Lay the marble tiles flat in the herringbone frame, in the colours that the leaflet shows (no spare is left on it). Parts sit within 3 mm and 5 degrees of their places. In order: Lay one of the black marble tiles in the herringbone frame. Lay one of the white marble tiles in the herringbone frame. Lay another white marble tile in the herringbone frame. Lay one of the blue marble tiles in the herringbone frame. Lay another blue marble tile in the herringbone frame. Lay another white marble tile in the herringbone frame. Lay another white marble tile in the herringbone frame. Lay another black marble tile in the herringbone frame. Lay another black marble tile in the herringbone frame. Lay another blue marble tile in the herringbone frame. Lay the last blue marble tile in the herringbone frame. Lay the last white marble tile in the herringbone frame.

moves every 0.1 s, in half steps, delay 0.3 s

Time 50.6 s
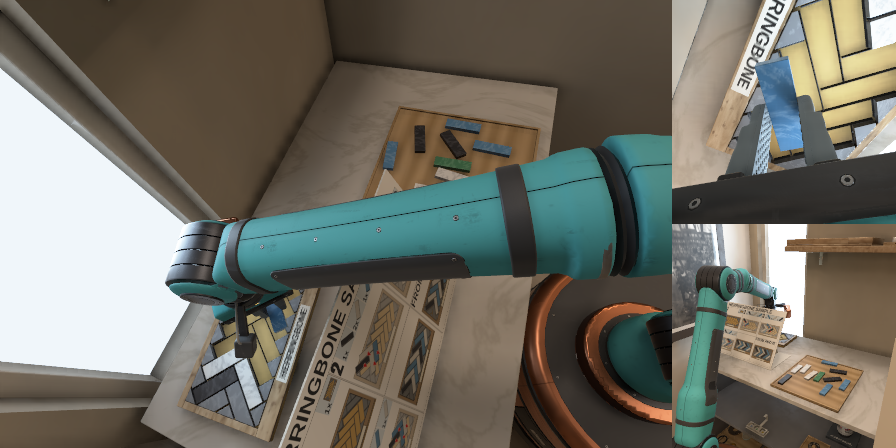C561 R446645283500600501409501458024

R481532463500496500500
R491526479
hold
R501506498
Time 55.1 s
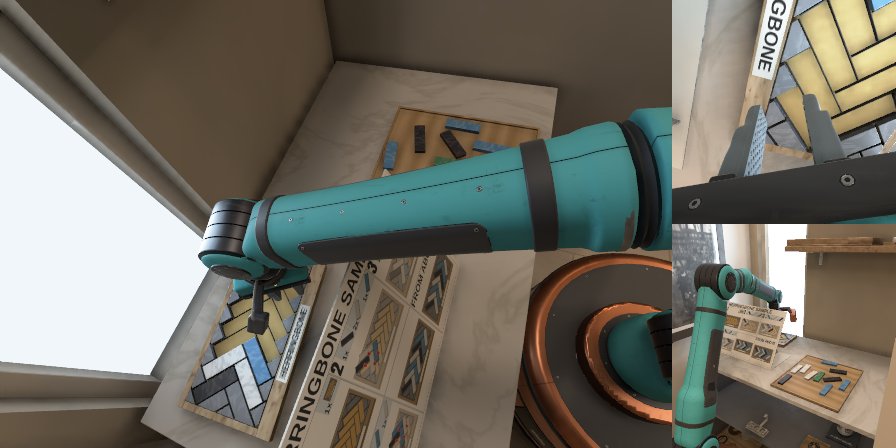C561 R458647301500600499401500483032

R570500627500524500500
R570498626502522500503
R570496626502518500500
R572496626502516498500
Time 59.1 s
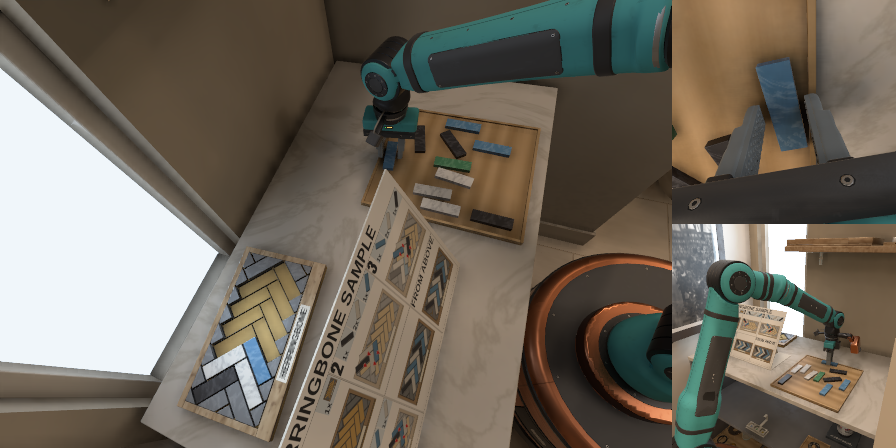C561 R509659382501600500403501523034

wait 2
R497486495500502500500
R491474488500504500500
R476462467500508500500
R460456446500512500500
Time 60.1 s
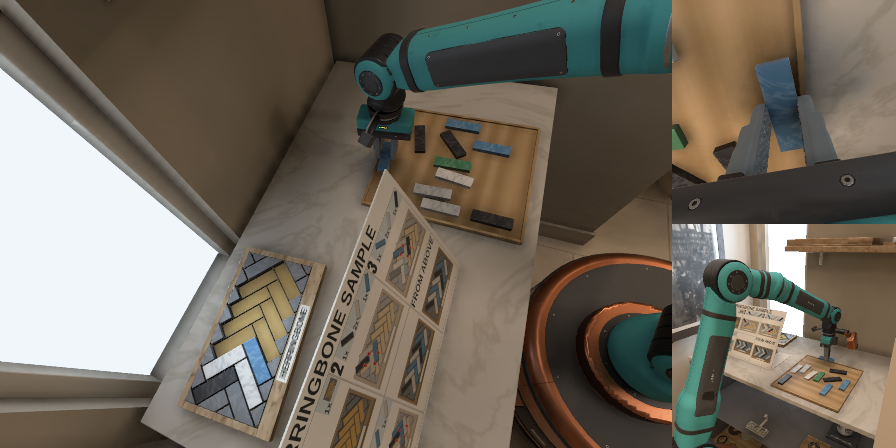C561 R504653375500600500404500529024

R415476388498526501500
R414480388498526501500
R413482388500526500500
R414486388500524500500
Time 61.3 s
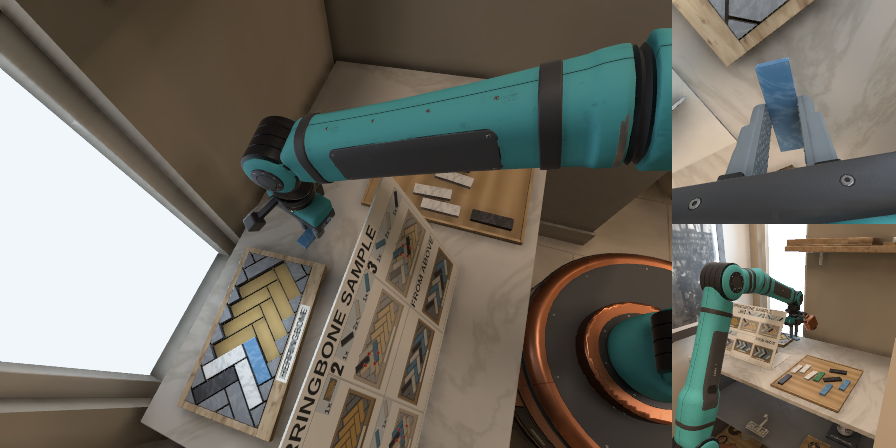C561 R462646323501600500424500565024

R414502388500526500500
R413506388500526500500
R415508388499526501500
R415512390499524502500
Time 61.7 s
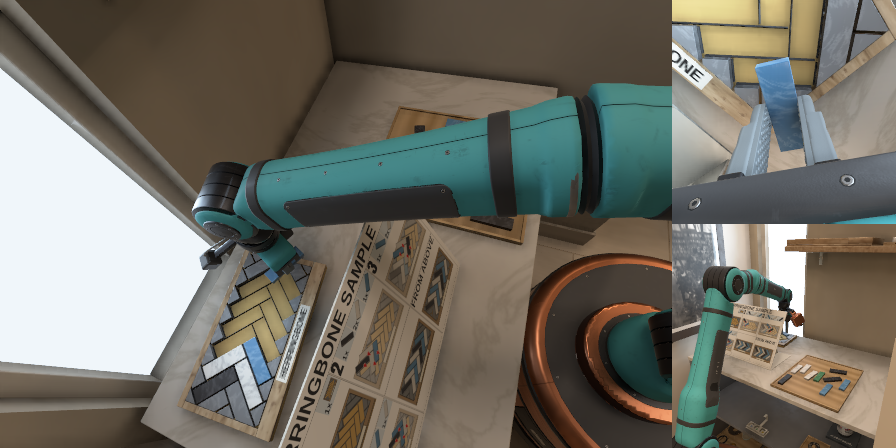C561 R448646306501600500433500574024

R422514399499522502500
R430516410499520502500
R444520426499516502500
R456520443499514502500
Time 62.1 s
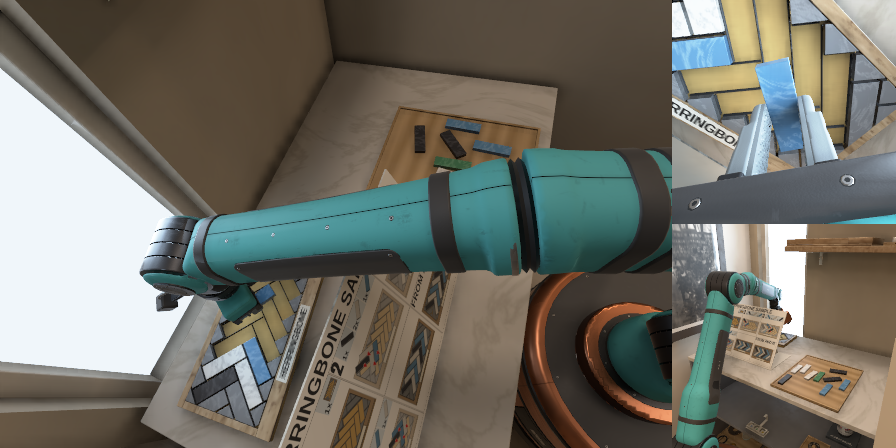C561 R435648288500600500444500583024

R472520462
R484516479
R494510490
hold
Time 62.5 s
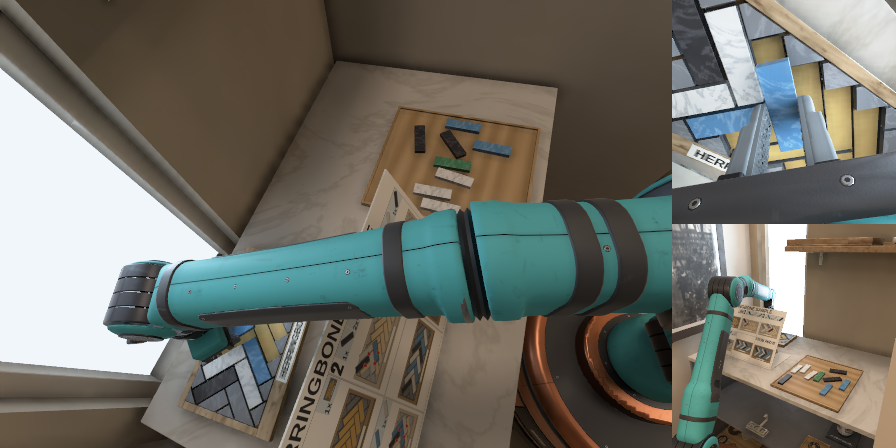C561 R426652278500600500451500587024

hold
hold
hold
hold
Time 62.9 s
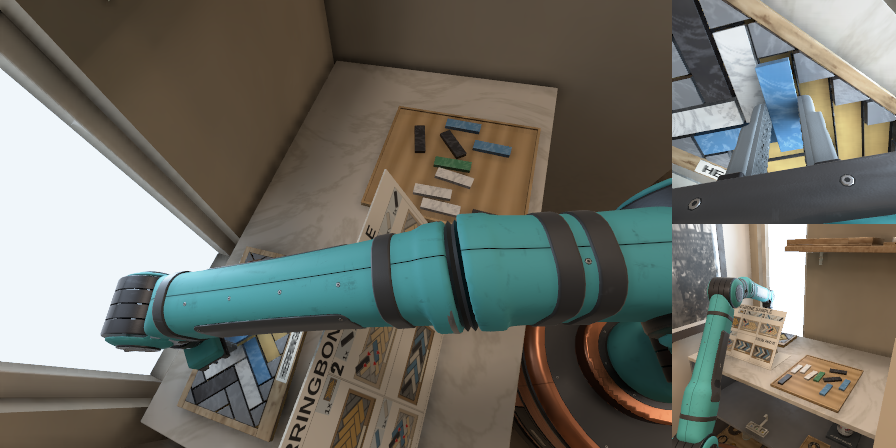C561 R425653277500600500452500588024

R501496503
R503496504
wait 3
R502506501
R502512501
R502518501
R502516501
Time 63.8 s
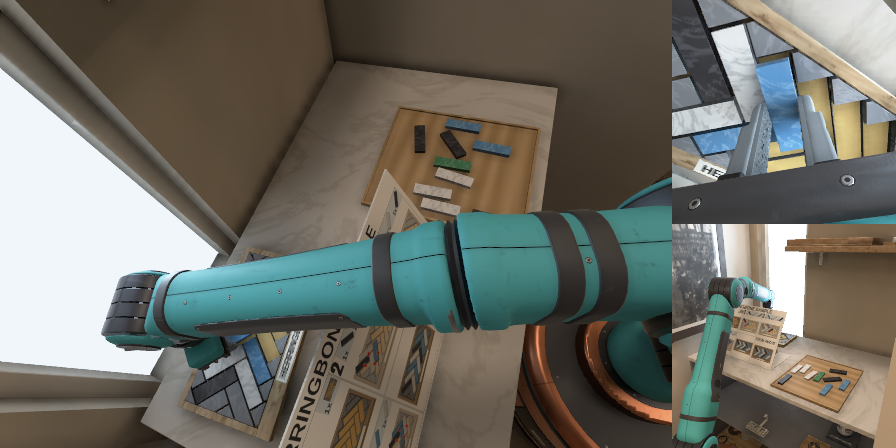C561 R426653277500600500452500588024

R504510502
hold
R502500501
hold
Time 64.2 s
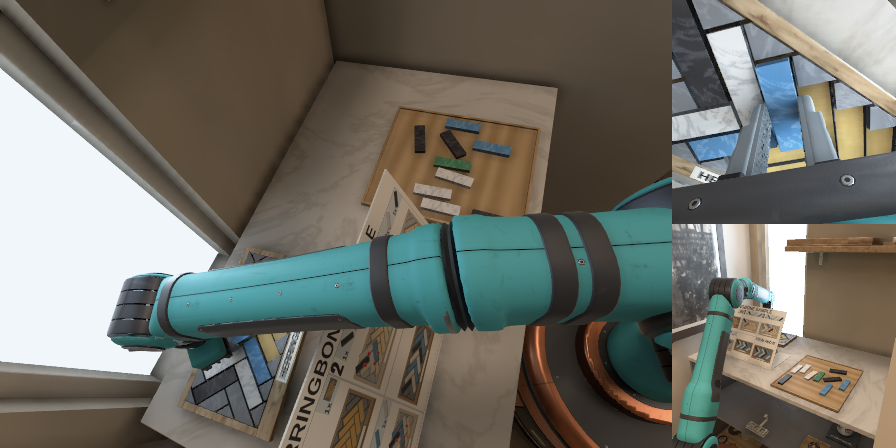C561 R425656277500600500452500588024

hold
hold
R502496501500500500510
R502496501500500500508
hold
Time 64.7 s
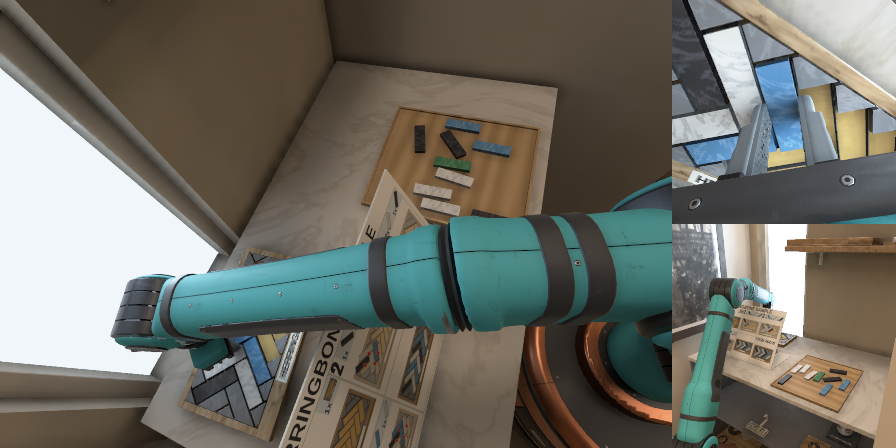C561 R426657277500600500452500588024

hold
hold
hold
hold
hold
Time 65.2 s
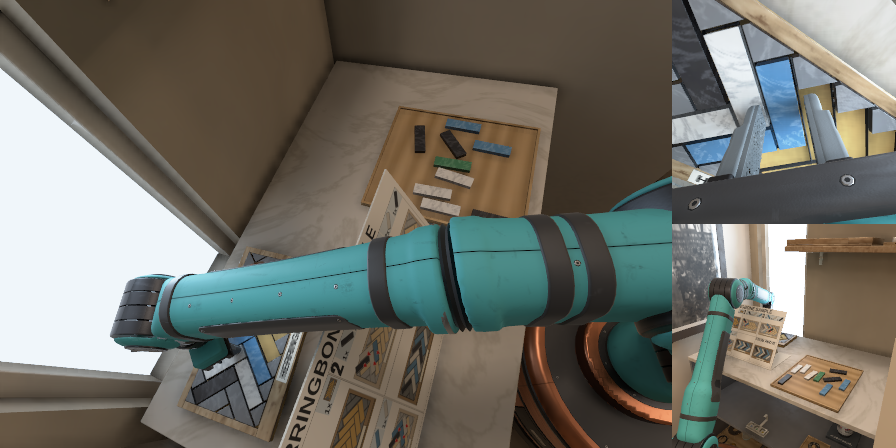C561 R425657277500600500452500588032

R504484505
R509470512
R526456532500498500503
R544448554500498500505
R562454578500496500500
R575462595500494500504
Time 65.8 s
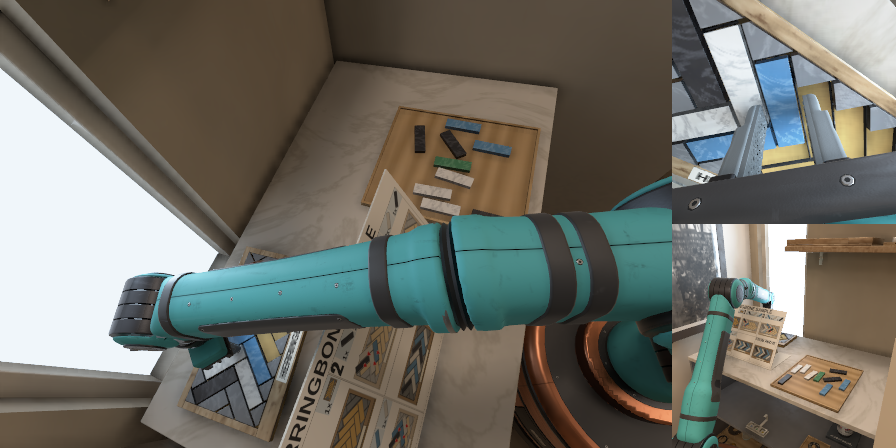C561 R426654278500600500452500588032

R584472607500494500500
R588482611500494500503
R592490612500494500500
R591494613500492500503
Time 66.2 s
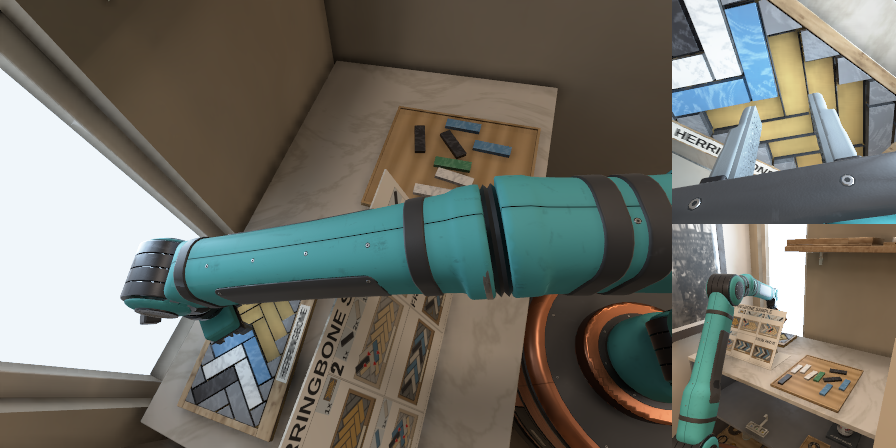C561 R435648290500600500450500586041

R593498613501492498500
R594500610501492498504
R596500609501492498500
R596500609503492499504
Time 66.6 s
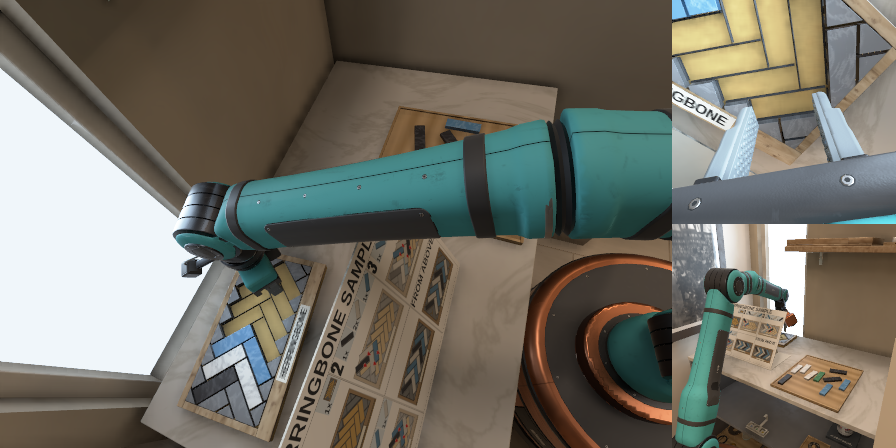C561 R449646308499600499446500584047

R596500608502490501500
R600502606502490501504
R602502602500490500500
R604502599501488498505
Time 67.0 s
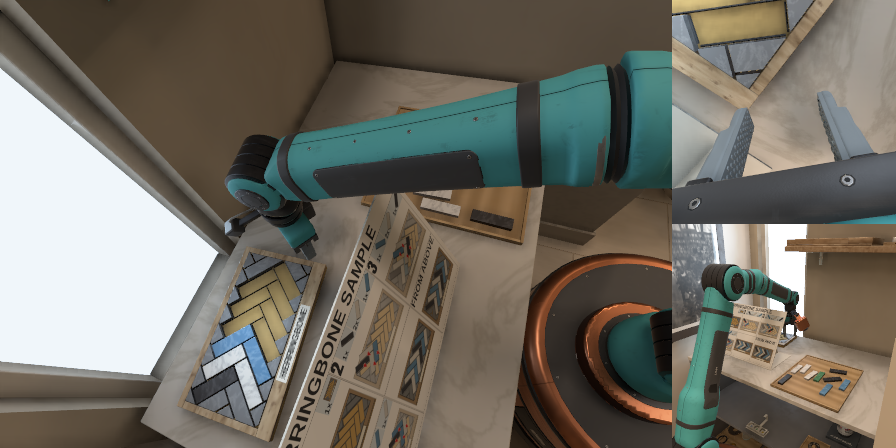C561 R464647325500600499442500582055

R609500595501486498500
R614498588501484498506
R620496577501480498500
R627494564503476500507
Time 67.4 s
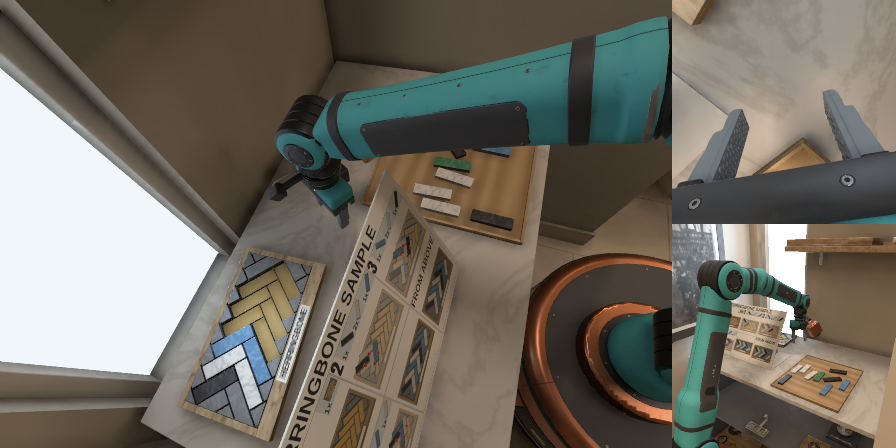C561 R480648342500600499437500578064

R634492540503468500500
R639490515503464500508
R639490484501458499500
R634494460502456499505
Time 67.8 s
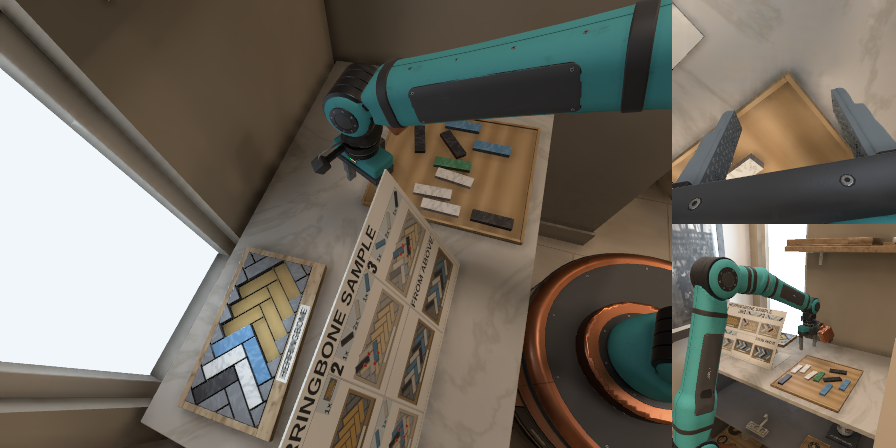C561 R499648354500600499429500570077

R617504446502456499500
R598516442500462500500
R573530451500470500500
R551538463499480498500
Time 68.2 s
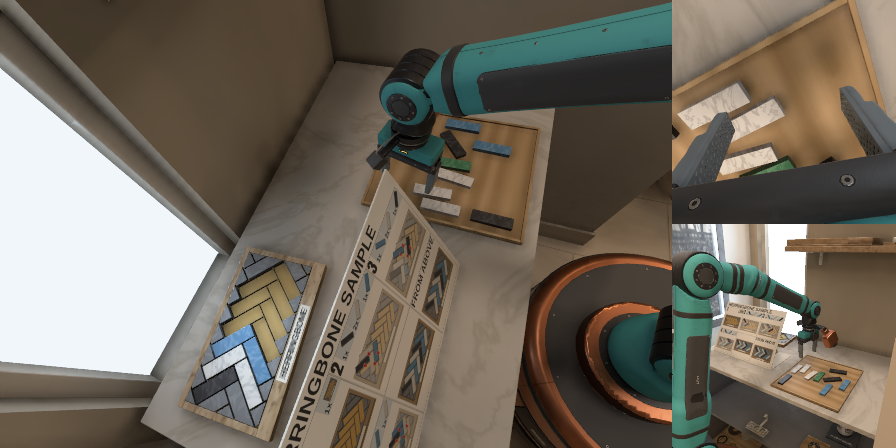C561 R520647352500600500415500552090

R529534478499488498500
R514526487
R508516493
hold
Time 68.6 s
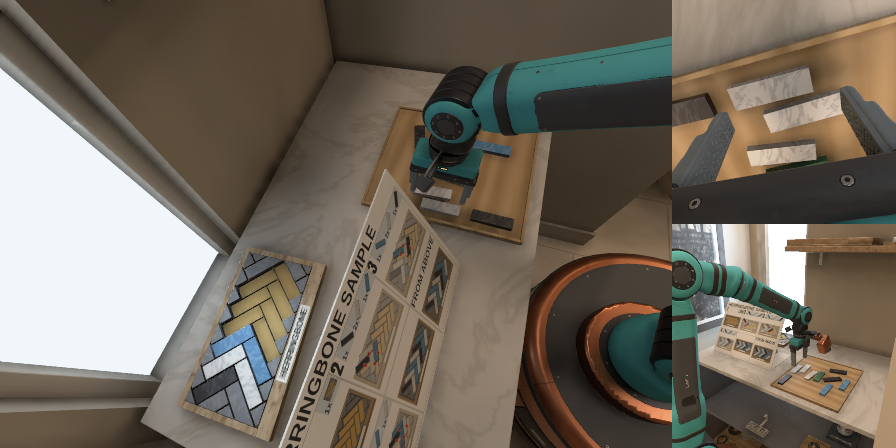C561 R532651345500600500408500538090

hold
hold
hold
hold
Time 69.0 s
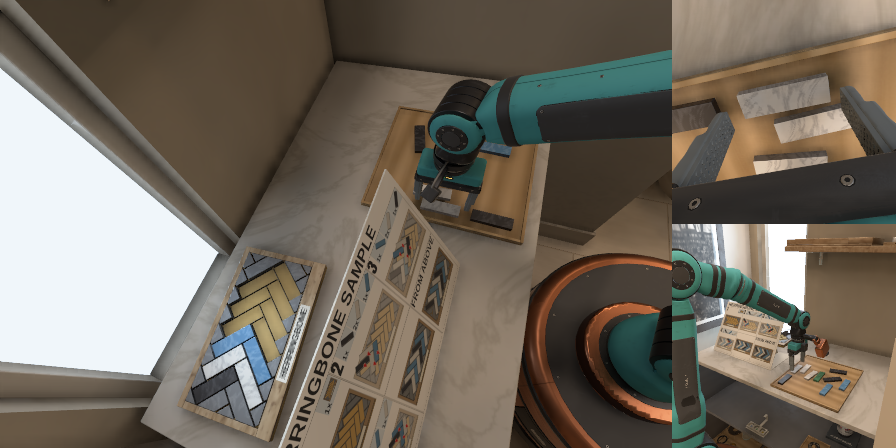C561 R533654344500600500407501536090

hold
R501498497
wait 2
R499510496
R499520496
R499524496
R499520498
R501512497
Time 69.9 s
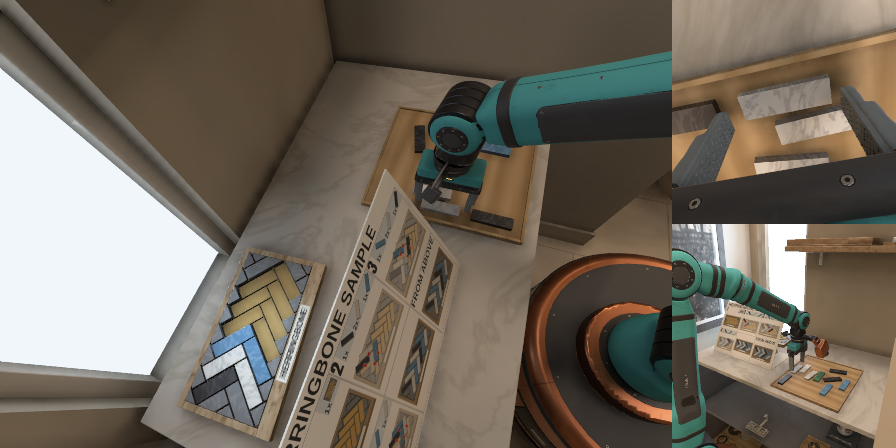C561 R533655343500600500407501537090

hold
hold
R502498499501500502460
R500498500501500502460
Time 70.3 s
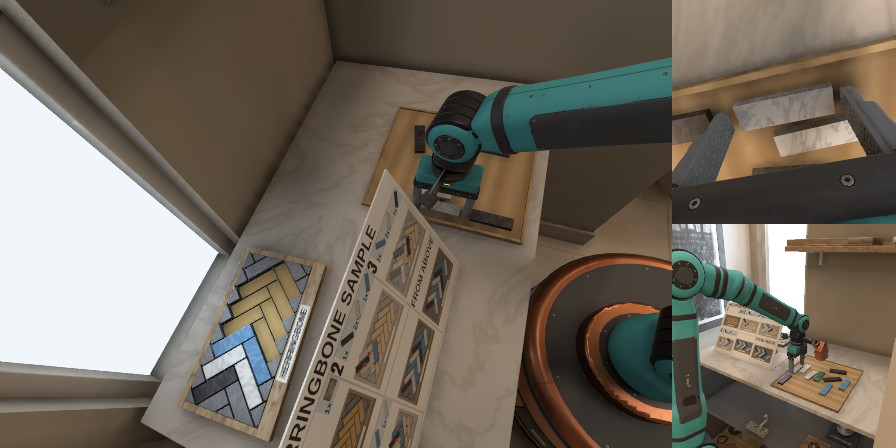C561 R532659343501600499407501537090

R502498499500500500460
R502498499500500500490
R502498499500500500490
R502498499500500500490
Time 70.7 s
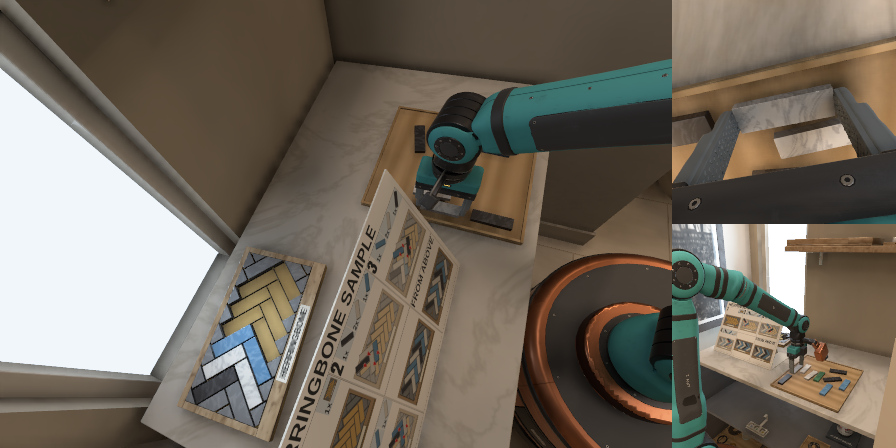C561 R532659343500600500407500537080

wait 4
R500484500
R496468501
R485444512500506500500
R469428525500512500500
R438434544500524500500
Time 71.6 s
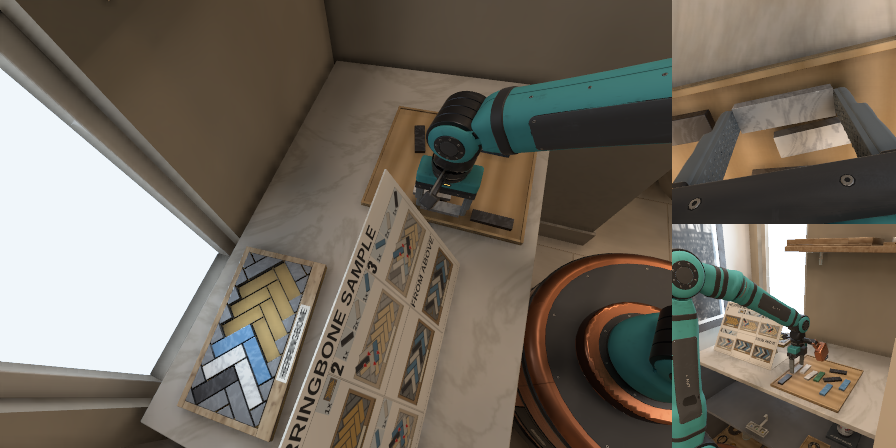C561 R532658343500600499407500537080

R409450558500534500500
R385474560500540500500
R370494550500542500500
R361504525501540502500
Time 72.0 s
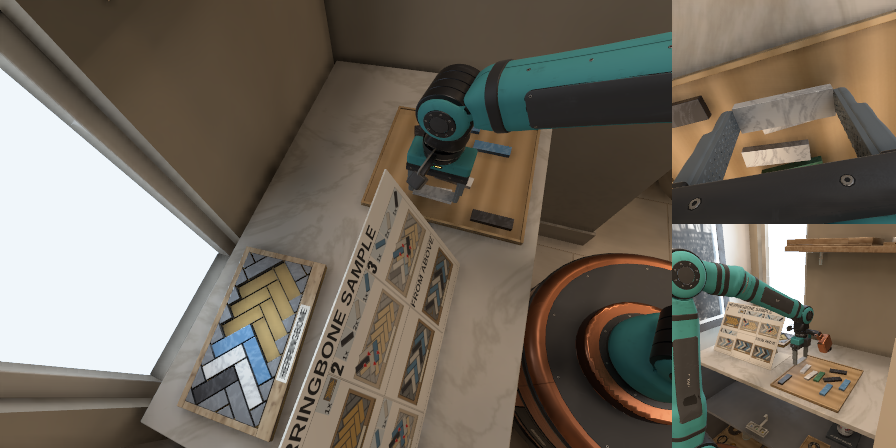C561 R524648349500600499411500546080

R360506497501536502500
R364504464501530502500
R370500437501526502500
R382496416500522500500
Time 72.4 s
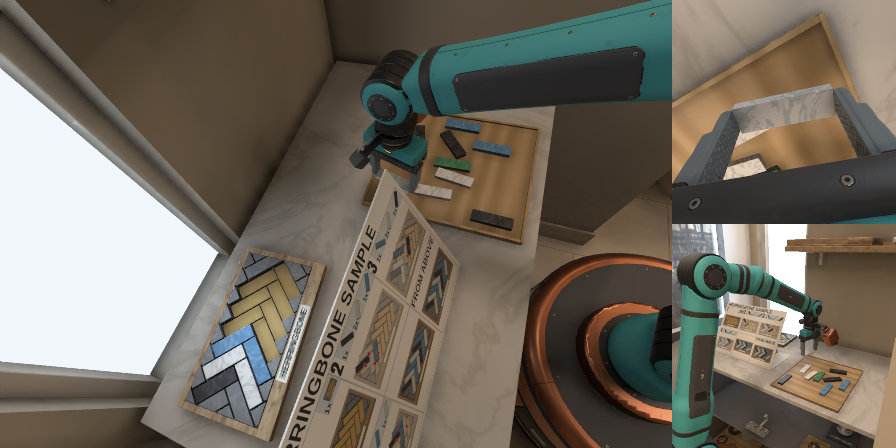C561 R503648355501600500424501565080

R390492400500518500500
R400490391499516501500
R406488383499514501500
R412488379499514502500
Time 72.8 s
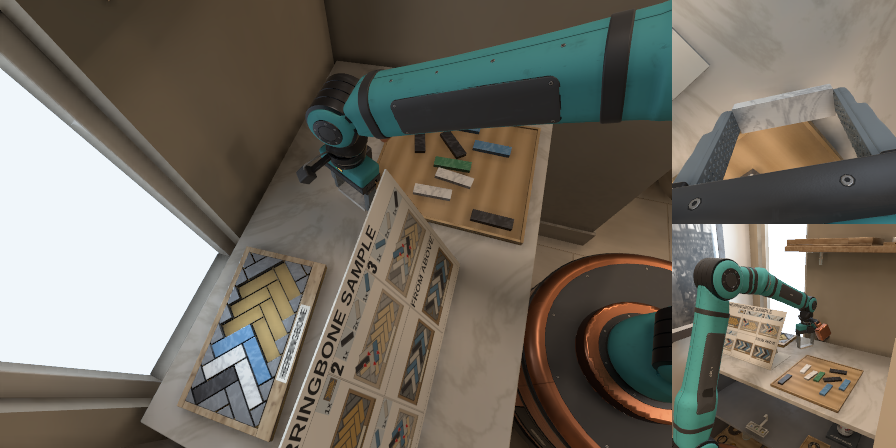C561 R483648344501600500433500574080

R416488376499512502500
R420488372499512502500
R423488370499512502500
R425490370499512502500
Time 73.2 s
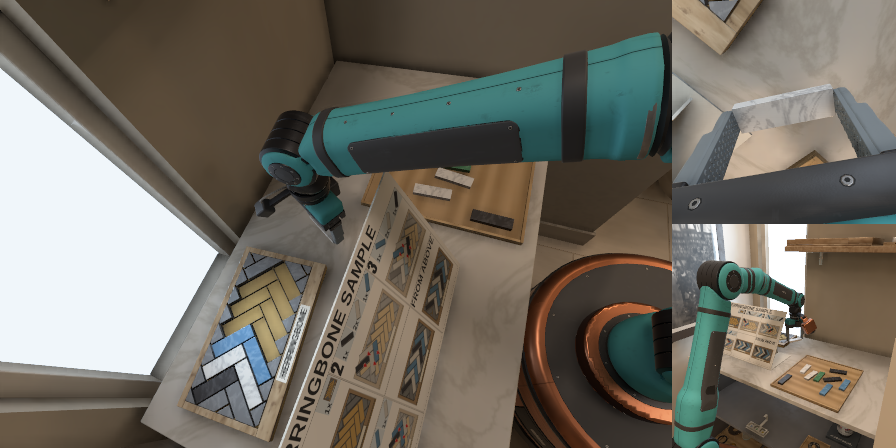C561 R468646326501600500439500579080

R427494369500512500500
R428498368500512500500
R431504368499512502500
R438510377497510501500
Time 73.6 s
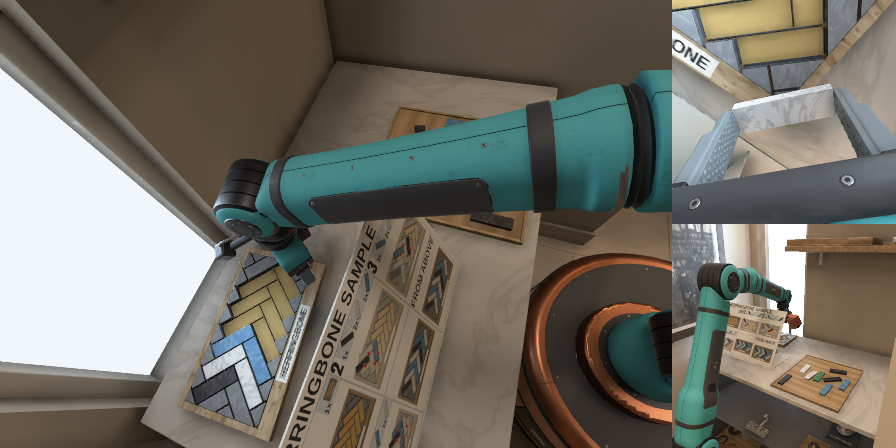C561 R456645305500600500445500583080

R447518392497510501500
R458528417
R470534439499506502500
R484534463
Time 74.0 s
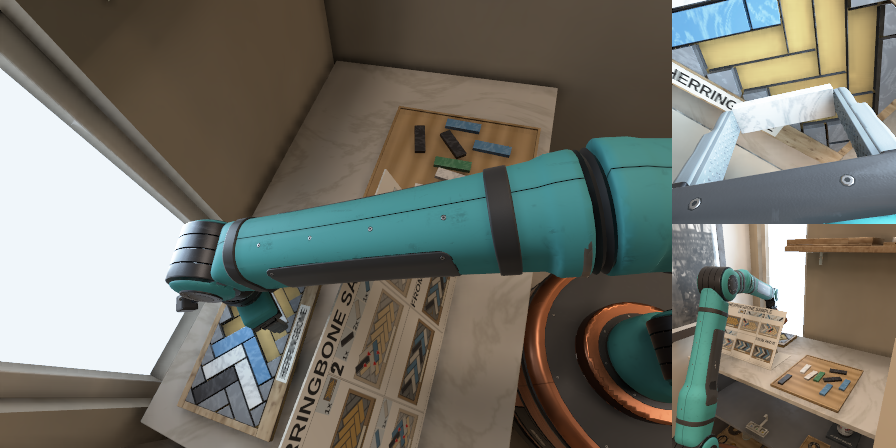C561 R445647285500600500450500587080

R492524482
R498514492
R499506497
hold
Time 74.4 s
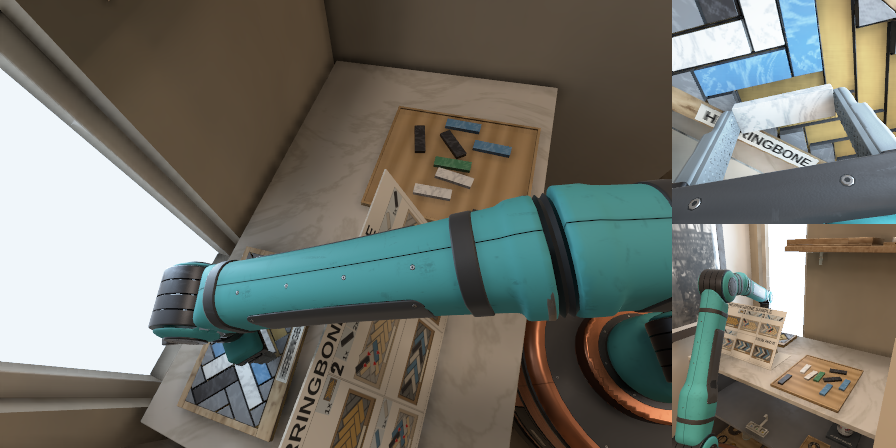C561 R441652278500600500453500588080

hold
hold
hold
R504498502
R503498504
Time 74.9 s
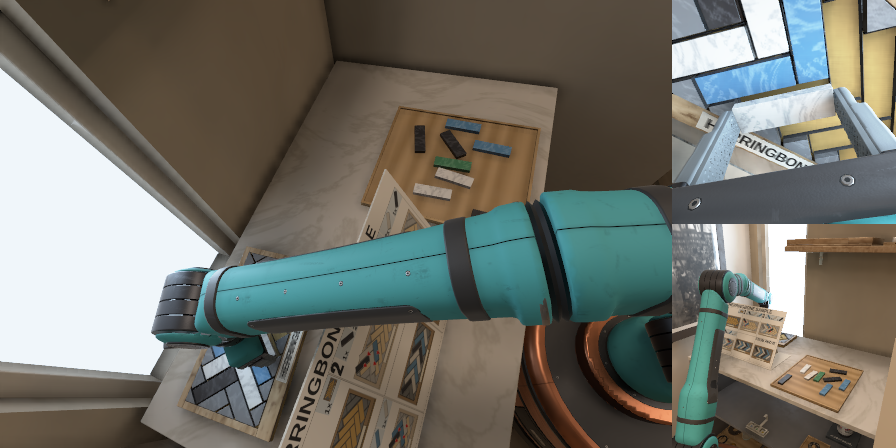C561 R441653277500600500453500588080

R503496504
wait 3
R502504501
R502512501
R502518501
R502518501
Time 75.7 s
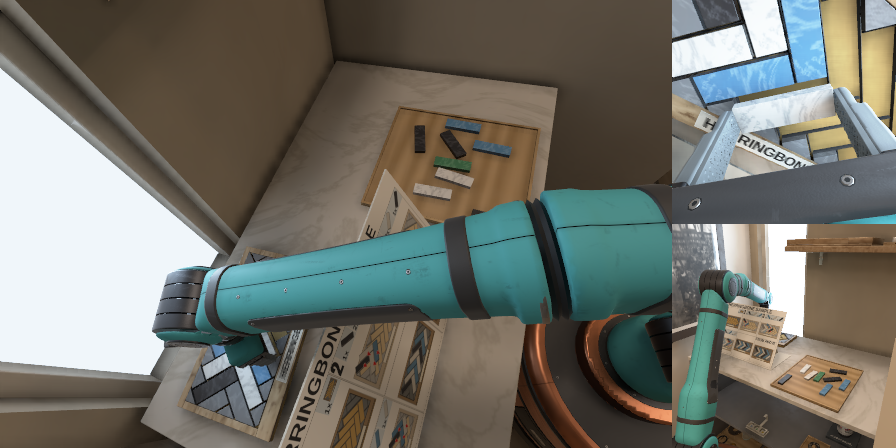C561 R441653278500600500453500588080

hold
hold
R502498501500500500500
hold
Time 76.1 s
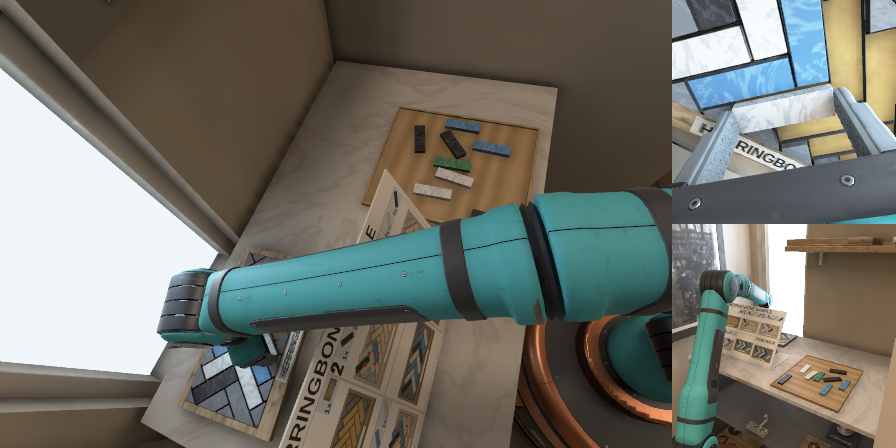C561 R441656278500600500453500588080

hold
R502498501500500500510
R502498501500500500508
hold
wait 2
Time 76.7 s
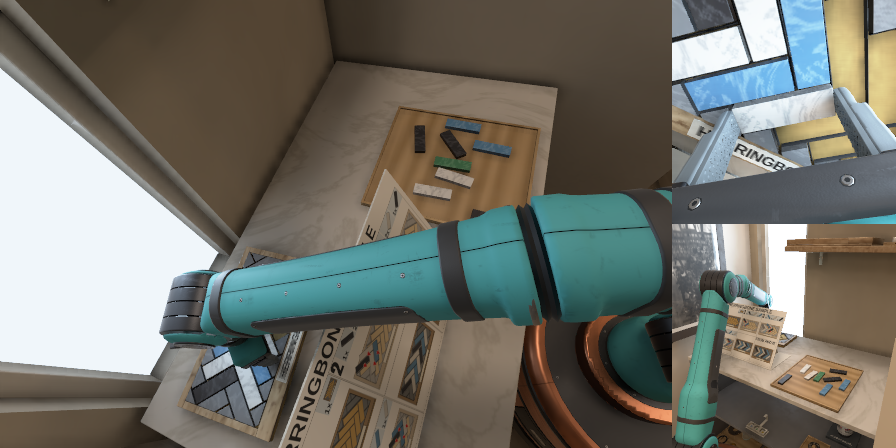C561 R441657278500600500453500588090

hold
R503482504
R508468511500500500497
R518450535500502500500
R530446562500504500493
R546452593500508500500
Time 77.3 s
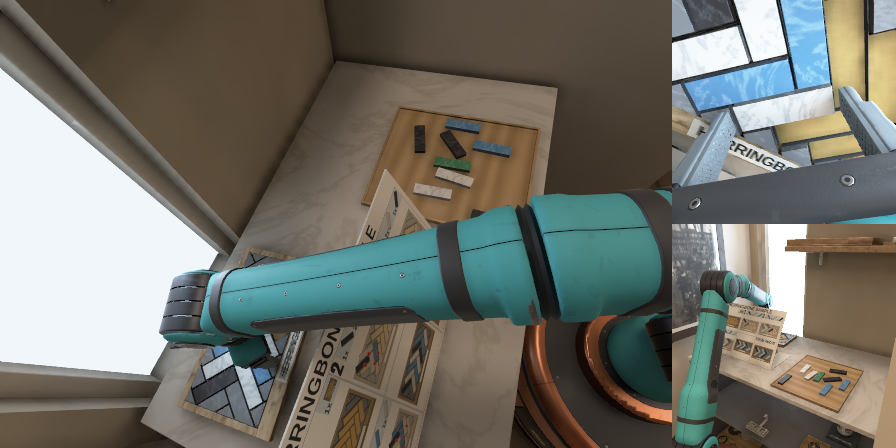C561 R441656278500600500453500588088

R557462614500510500497
R565476626500512500500
R568486632500512500495
R571494634500512500500
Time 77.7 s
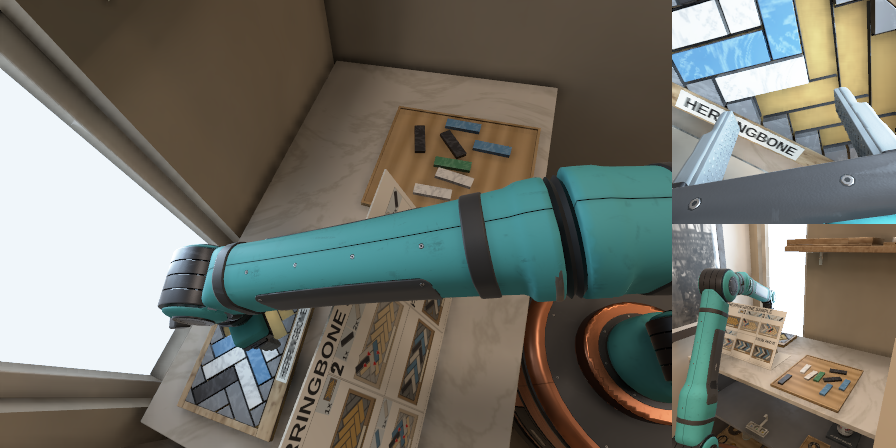C561 R446649288500600500455500589078

R573500634502514501496
R577502634502514501500
R579502633503516499496
R583502629501518498500
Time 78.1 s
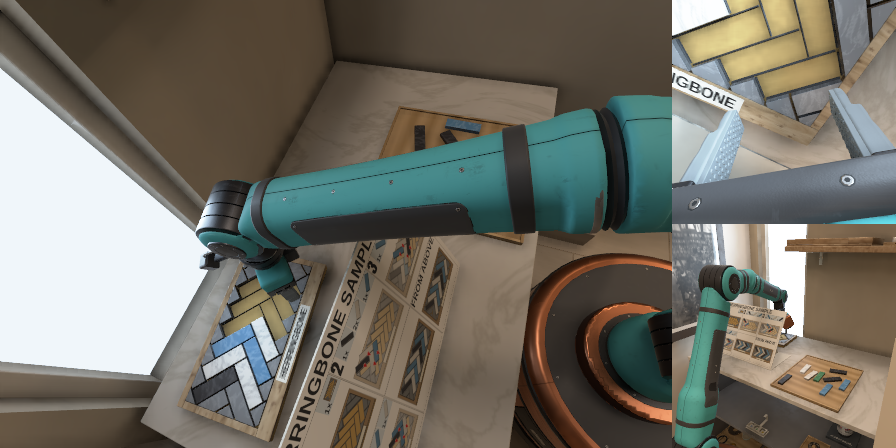C561 R456647308500600499461501592069

R589502624501522498494
R595502617500526500500
R605500608502530501494
R615496595502534501500
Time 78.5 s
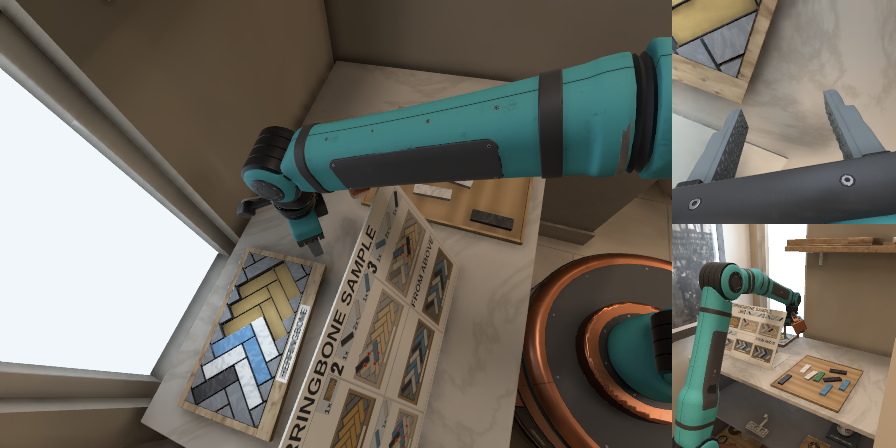C561 R469647329500600499469501595059

R626494579502538498494
R636490560502542498500
R644490543502544498494
R649490527500544498500
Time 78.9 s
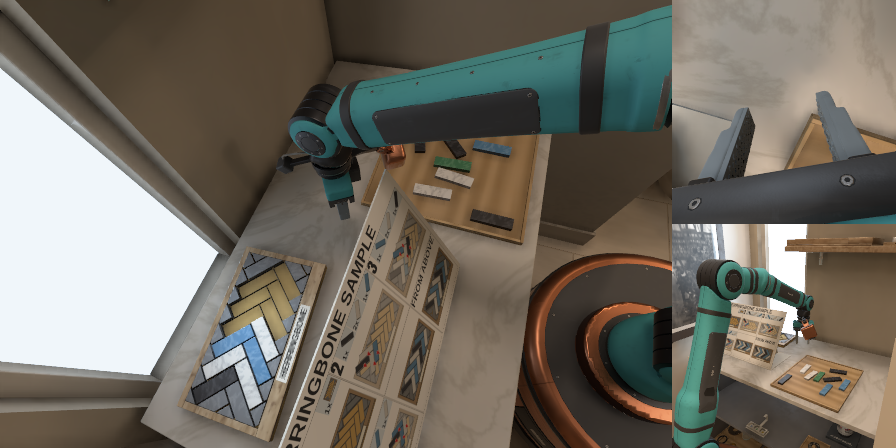C561 R485648346499600499485501599047

R648496516500544500496
R639506506500540500500
R623516499502536498500
R595528497502528498500
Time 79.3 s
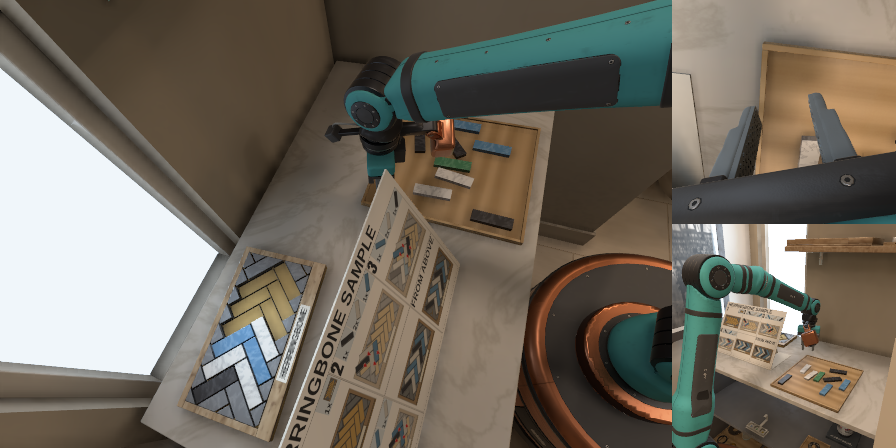C561 R508647354500600500509501600037

R567536497501520498500
R540536495499512498500
R522528497
R510516497
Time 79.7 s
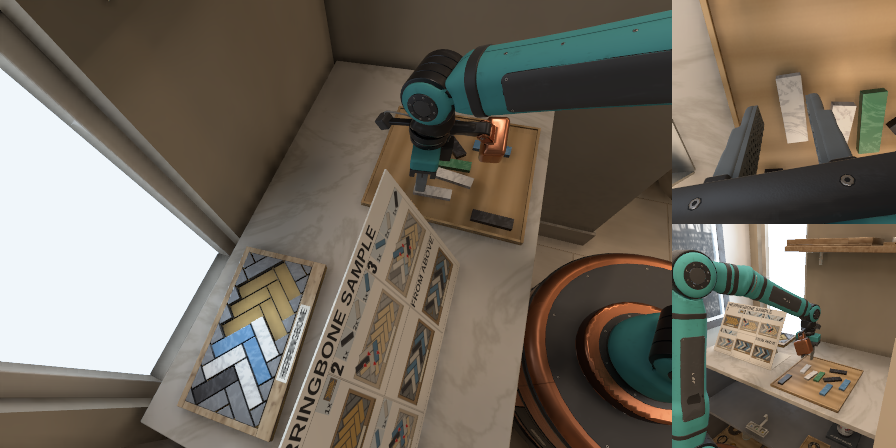C561 R526650354500600500528500596037

hold
hold
hold
hold
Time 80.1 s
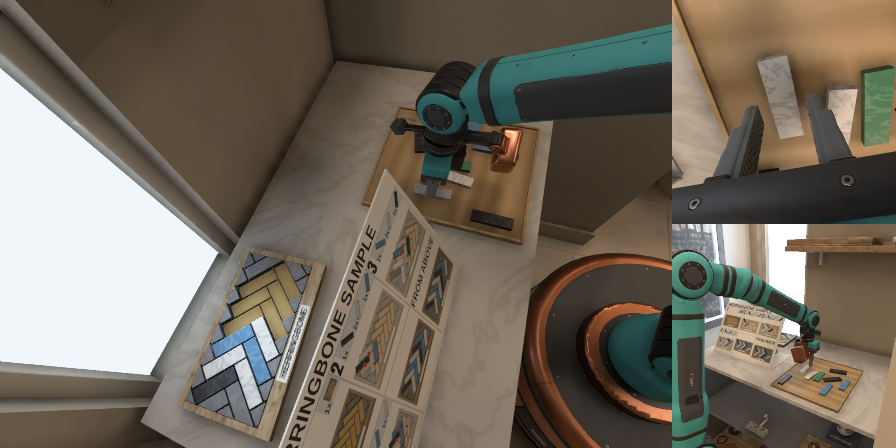C561 R530654354500600500531500595037

hold
hold
R501498497
R501498496
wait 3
R502508499
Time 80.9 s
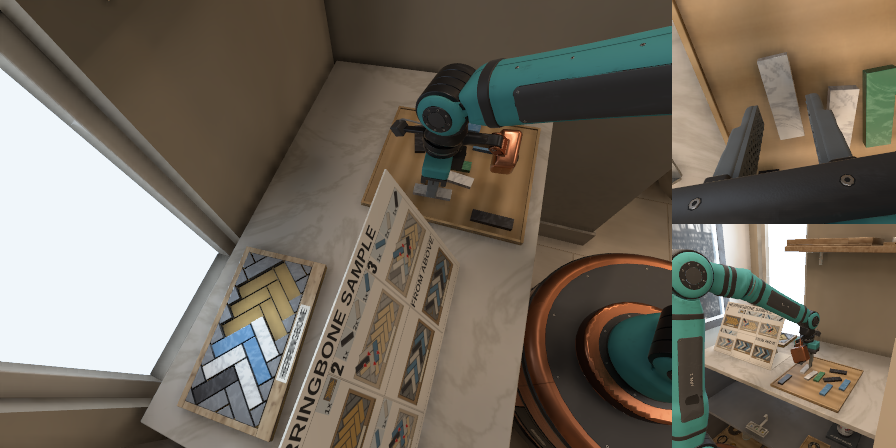C561 R530655354500600500531500595037

R503518497
R501524497
R501520497
R502512499
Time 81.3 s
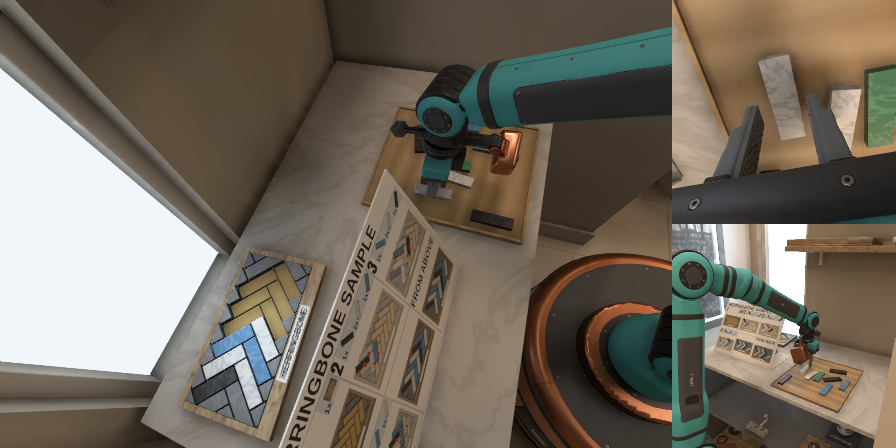C561 R530656353500600500531500595037

R502506499
hold
R501498497501500502463
hold
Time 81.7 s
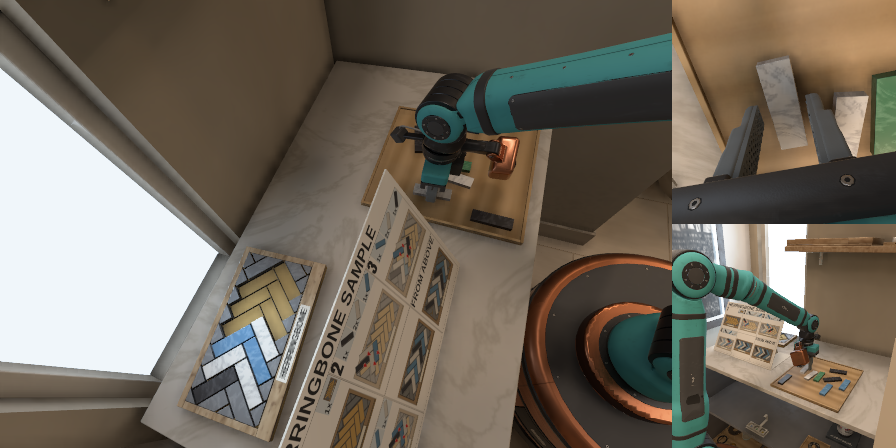C561 R530659353500600500531500595037

hold
hold
hold
hold
